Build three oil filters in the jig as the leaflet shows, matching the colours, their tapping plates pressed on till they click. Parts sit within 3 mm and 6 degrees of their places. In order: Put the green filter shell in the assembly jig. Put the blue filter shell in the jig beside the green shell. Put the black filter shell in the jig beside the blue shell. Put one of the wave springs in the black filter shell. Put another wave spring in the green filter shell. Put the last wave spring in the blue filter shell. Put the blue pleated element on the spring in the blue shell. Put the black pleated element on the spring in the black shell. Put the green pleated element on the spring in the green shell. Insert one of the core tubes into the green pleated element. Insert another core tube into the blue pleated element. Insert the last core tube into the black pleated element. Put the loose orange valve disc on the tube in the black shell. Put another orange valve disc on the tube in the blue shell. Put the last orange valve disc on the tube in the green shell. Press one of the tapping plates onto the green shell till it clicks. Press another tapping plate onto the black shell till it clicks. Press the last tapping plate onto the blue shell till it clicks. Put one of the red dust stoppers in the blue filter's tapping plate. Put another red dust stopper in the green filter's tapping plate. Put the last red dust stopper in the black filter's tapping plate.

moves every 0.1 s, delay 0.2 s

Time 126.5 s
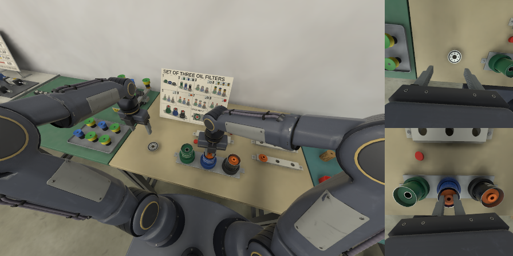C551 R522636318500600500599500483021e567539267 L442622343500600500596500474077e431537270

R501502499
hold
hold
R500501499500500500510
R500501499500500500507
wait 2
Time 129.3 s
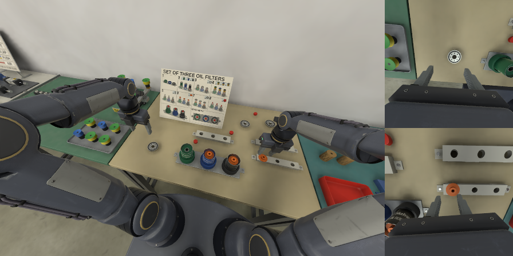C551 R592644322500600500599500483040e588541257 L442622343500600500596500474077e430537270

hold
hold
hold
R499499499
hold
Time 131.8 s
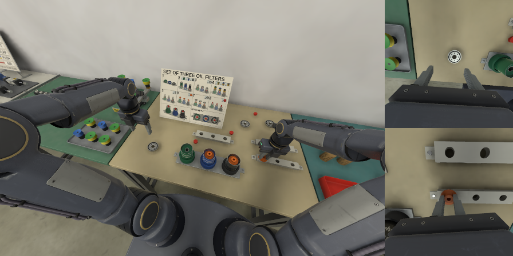C551 R593652322500600500599501483021e589543260 L442622343500600500596500474077e430537270

R475456500
R462462500
R452473501499500500500
R445483501
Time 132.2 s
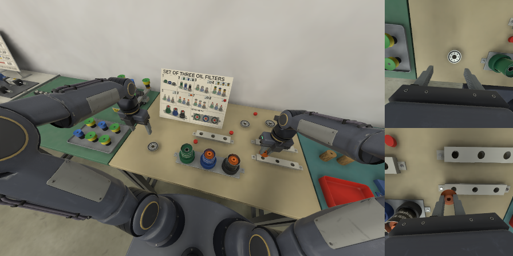C551 R583634322500600501599500483021e585539252 L442622343500600500596500474077e430537270

R442489501
R443493500
R442494501
R444494501
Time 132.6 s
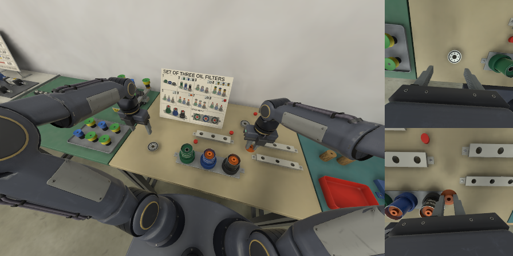C551 R562629323500600500599500483021e580538255 L442622343500600500596500474077e430537270

R443493501
R443493501
R442493500
R442493500
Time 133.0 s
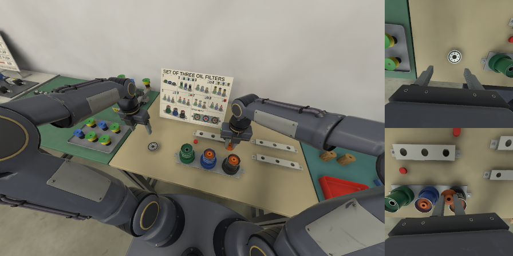C551 R535626324500600500599500483021e573538262 L442622343500600500596500474077e431537270

R443494501
R443495501
R445496501
R453499500
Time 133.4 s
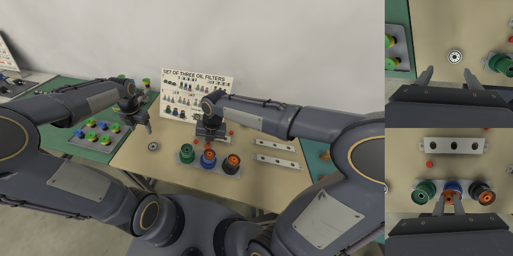C551 R511624325500600500599500483021e561540271 L442622343500600500596500474077e431537270

R467503500
R483503500
R495501499
hold
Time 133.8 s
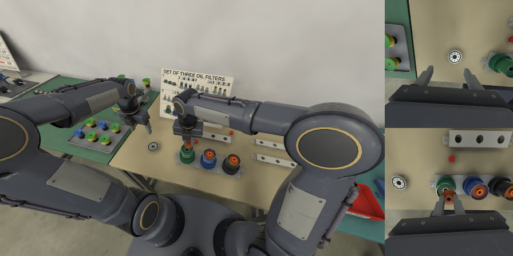C551 R496624326500600500599500483021e551542276 L442622343500600500596500474077e431537270

hold
R501499499
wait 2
R502499499
hold
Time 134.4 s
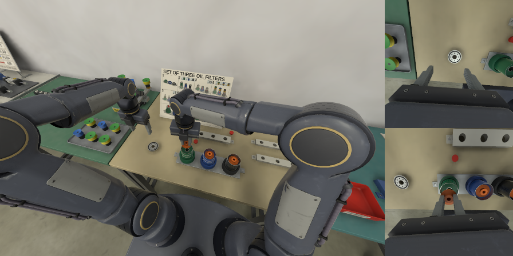C551 R495624326500600500599500483021e551542276 L442622343500600500596500474077e431537270

hold
hold
R501510499
R501520499
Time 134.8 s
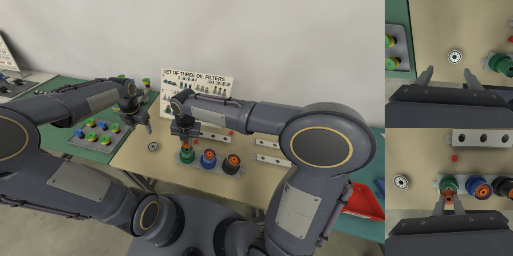C551 R496624326500600500599500483021e551542276 L442622343500600500596500474077e431537270

R501524499
R500521499
R500515499
R501510498
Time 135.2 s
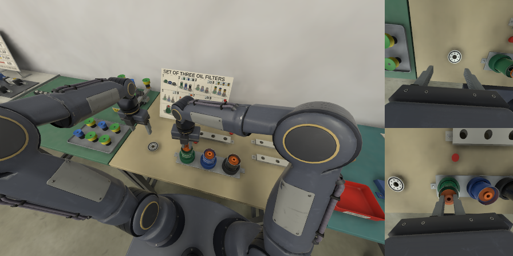C551 R496633326500600500599500483021e550544278 L442622343500600500596500474077e431537270

R501505498
R501504499
hold
hold
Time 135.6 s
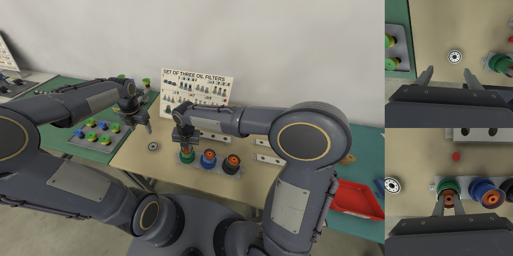C551 R496636326500600500599500483021e549544279 L442622343500600500596500474077e431537270

hold
R501500498500500500510
R501500498500500500507
hold
R500500499
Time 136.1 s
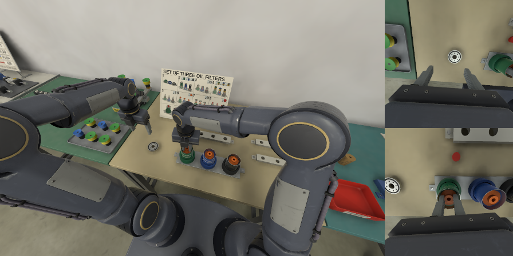C551 R496636326500600500599500483030e549544279 L442622343500600500596500474077e431537270

R501494499
R503482500
R511473504
R526471510
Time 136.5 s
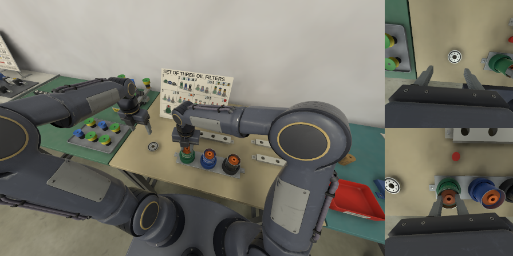C551 R496634326500600500599500483031e550544278 L442622343500600500596500474077e431537270

R539477515500500500518
R546485518
R548493519500500499529
R550496520
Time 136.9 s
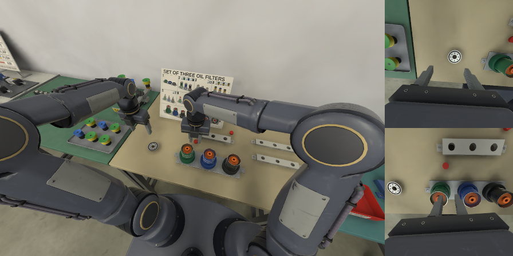C551 R510624332499600500599501483029e559542275 L442622343500600500596500474077e431537270

R548497520500500500524 L502506498
R548498519 L506518497
R549499519500501500510 L510532496
R549498520 L513544496
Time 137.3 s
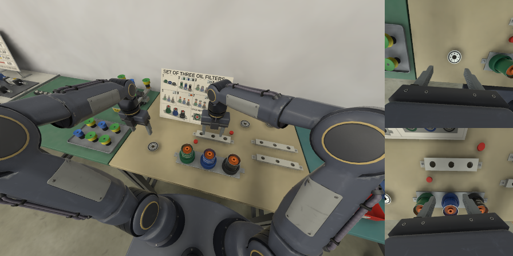C551 R533623341500600500599500483074e567542275 L444627342500600500596500474077e431537271

R549498520 L513546495
R549498520e518508507 L509540496
R543498517 L505524498
R535499514 L502511498
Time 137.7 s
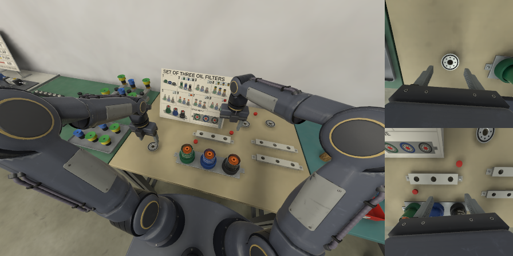C551 R551623349500600499598500483077e574545276 L448644341500600500596500474077e434537280

R523499508
hold
R502499500
hold
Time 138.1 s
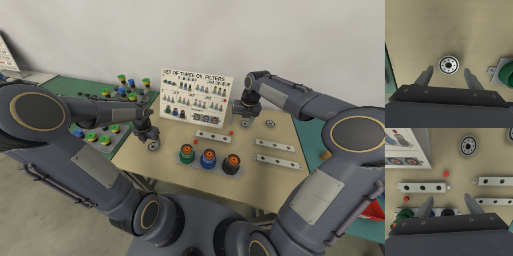C551 R561622353500600499598500483077e578547278 L448647341500600500596500474077e434538282

hold
hold
hold
R499499499
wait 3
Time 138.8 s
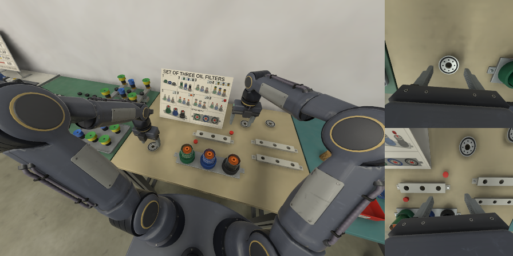C551 R561622353500600500598500483077e577547278 L448647341500600500596500474077e434538282

R500500499 L500511499
L500521499
L500521500
L500514499
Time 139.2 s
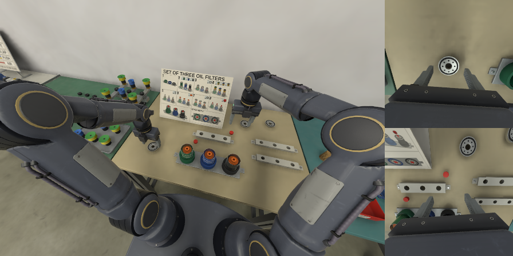C551 R561622353500600500598500483077e577547279 L448651341500600500596500474077e435538285

L500506498
hold
hold
L500499499500500500471
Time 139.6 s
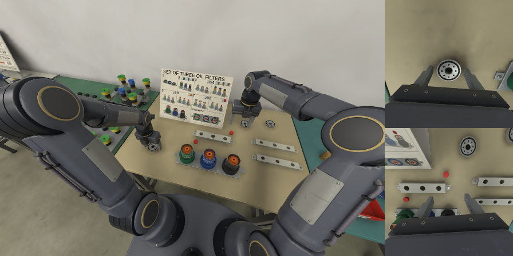C551 R561622353500600500598500483077e577547278 L448655341500600500596500474077e436539288

hold
hold
hold
hold
hold
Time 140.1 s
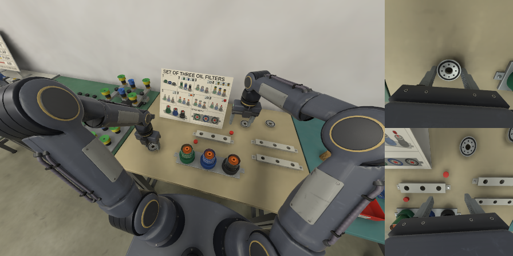C551 R561622353500600500598500483077e577547278 L448655341500600500596500474059e436539288

L501492499
L502479499
L510465497
L521456493
L532457489
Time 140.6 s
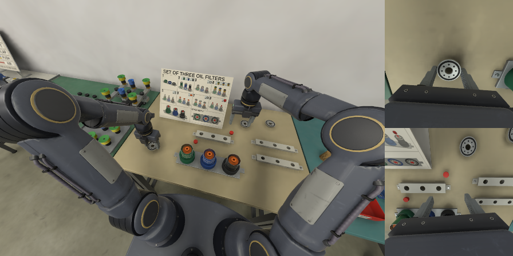C551 R561622353500600500598500483077e577547278 L448650340500600500597500474059e435538282

L543465486
L550476484
L554482482
L555487482
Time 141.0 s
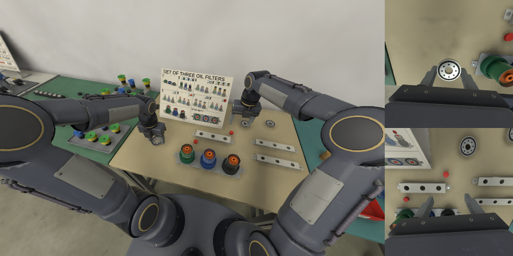C551 R561622353500600500598500483077e577547279 L463634336499600500596501474059e433537274

L556489482
L550493484
L541498486
L527501490
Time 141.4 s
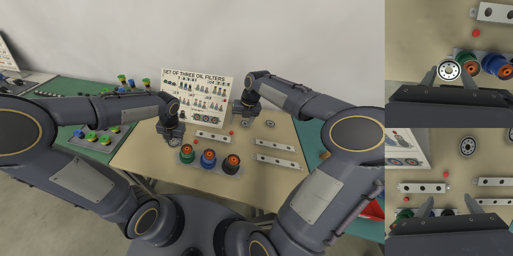C551 R561622353500600500598500483077e577547279 L488628328499600500596501474059e437536279

L512501495
hold
hold
hold
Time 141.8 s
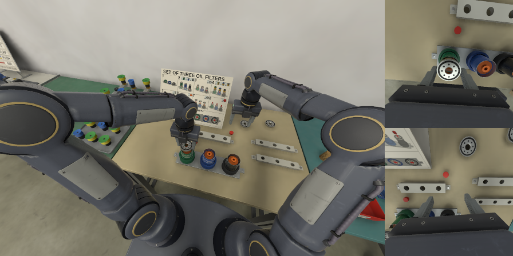C551 R561622353500600500598500483077e577547278 L495629325500600500596500474059e440536281

hold
hold
hold
L499499500
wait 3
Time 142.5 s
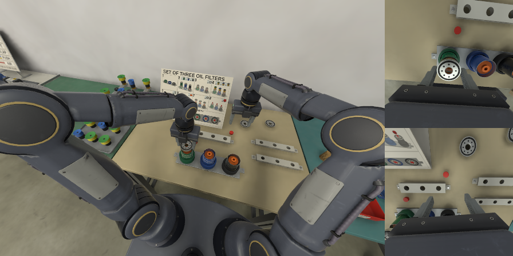C551 R561622353500600500598500483077e577547278 L495629326500600500596500474059e440536281

L501506498
L501512497
L501512498
L500509499
L500507499
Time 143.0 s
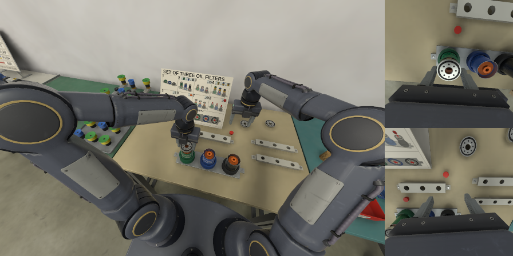C551 R561622353500600500598500483077e577547278 L495632325500600500596500474059e441536283

L500505498
L500505499
L500507499
hold
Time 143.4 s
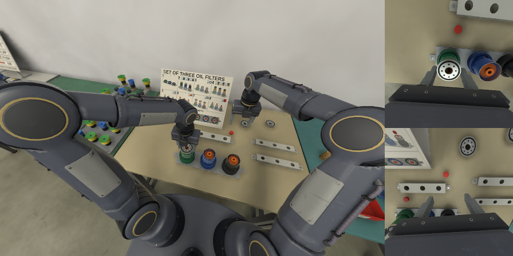C551 R561622353500600500598500483077e577547279 L495634325500600500596500474059e442536284

R500499499
hold
hold
L500503498
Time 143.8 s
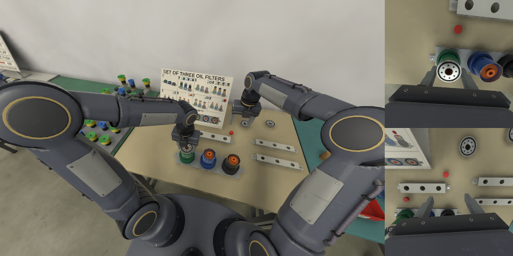C551 R561622353500600500598500483077e577547279 L495635325500600500596500473058e442536284

L500504498
hold
L499505498
hold
L500504499
L500504499500500500500
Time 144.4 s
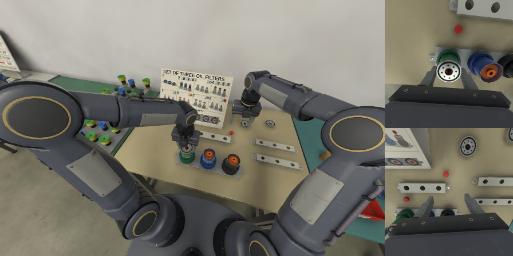C551 R561622353500600500598500483077e577547279 L495635326500600500596500474058e442536284

hold
hold
L500502499
L500500499500500500516
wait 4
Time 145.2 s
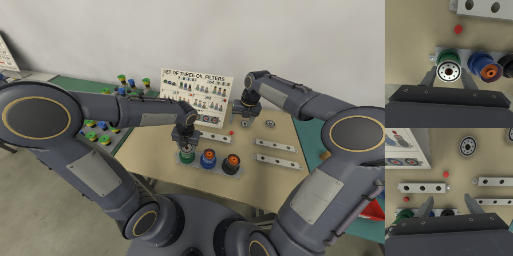C551 R561622353500600500598500483077e577547278 L495635325500600500596500473074e442536284

hold
R502500500 L500497499
R512503504502500500500 L499487500
R525508510503500499500 L498476504
R538512516504500499500 L496472518
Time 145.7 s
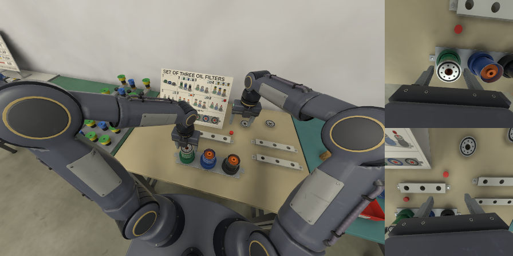C551 R563623354500600501598500483077e578547278 L495633325500600500596500474074e442536283

R546515521504499499500 L492474534500500500485
R551516522504500499500 L489483545
R551516522505500499500 L488491549500500500478
R551516522505500499500 L488496551
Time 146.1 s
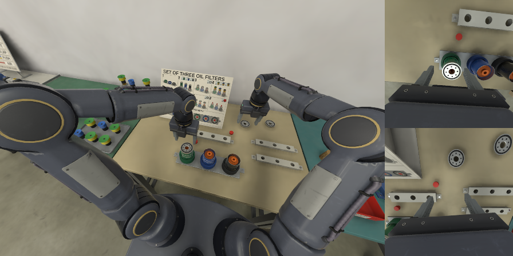C551 R581629362501600506599500483077e583552282 L492623338500600500596500474074e442537285

R550515522505500499500 L488498550500500500477
R552516522505500499500 L487499552
R551516522505500499500 L487499551
R551517522505500499500 L487499552
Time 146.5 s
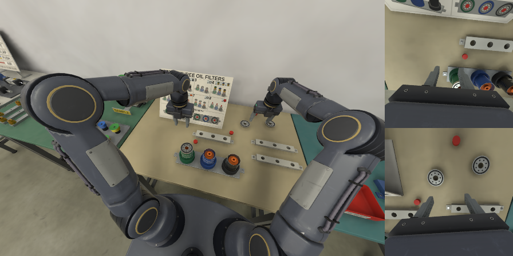C551 R600635370502599512599500483077e591561288 L488622357500600499596500474044e447540297

R548518521505500499500 L487500550
R539519517504500499500 L489500541501500500500
R526517512504500499500 L492499530501500500497
R514511506 L496499516
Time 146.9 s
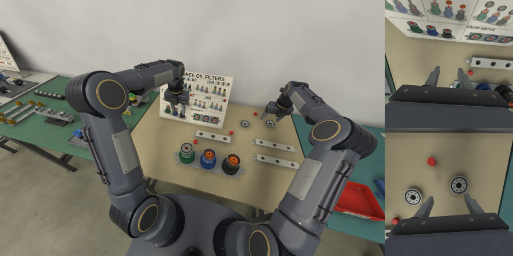C551 R623644380503598518599500483077e597574295 L483622380500600499596500473044e452547310

hold
L500499499
hold
hold
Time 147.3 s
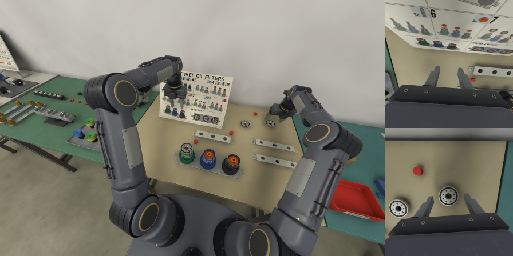C551 R626647382504598521599500483077e599577296 L482622385500600500596500474041e453549313

hold
R499510498
R498521498
R499522498
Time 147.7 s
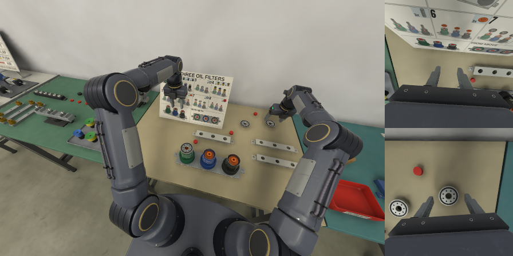C551 R626648382504598521599500483077e599577296 L482622385500600500596500473041e453549313

R499514499
R499506499
hold
hold
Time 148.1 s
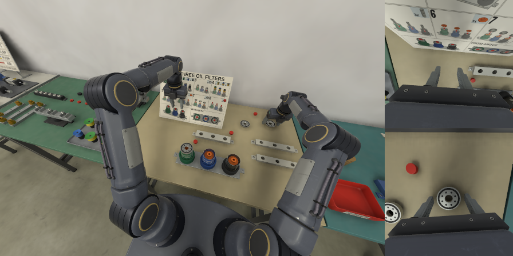C551 R626655382504598521599500483077e600579297 L482622385500600500596500473041e453549313

R500499499500500500471
hold
hold
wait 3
R499497498
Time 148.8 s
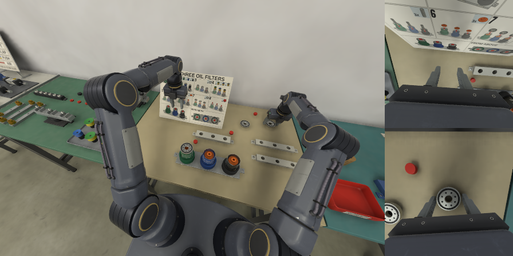C551 R626655382504598521599500483059e600580297 L482622385500600500596500474041e453549313

R496486495
R491474491
R479470481
R467472470
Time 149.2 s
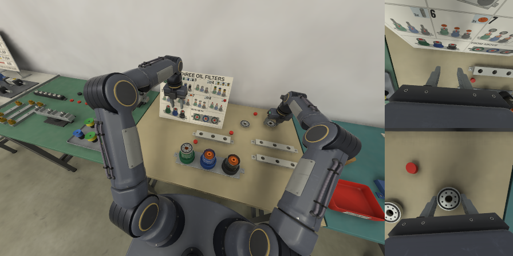C551 R625652380504598521599500483059e599575294 L482622385500600500596500474041e453549313

R460477462
R458483461
R458487461
R457488460
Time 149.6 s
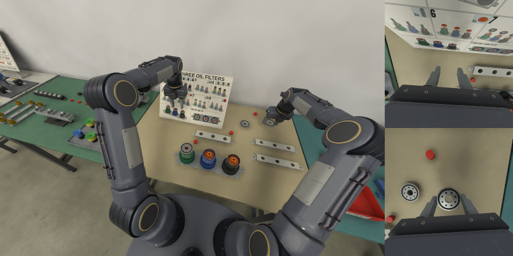C551 R609641366504598521599500483059e594557281 L482622385500600500596500474041e453549313

R457489459
R458489460
R457489460
R457489461
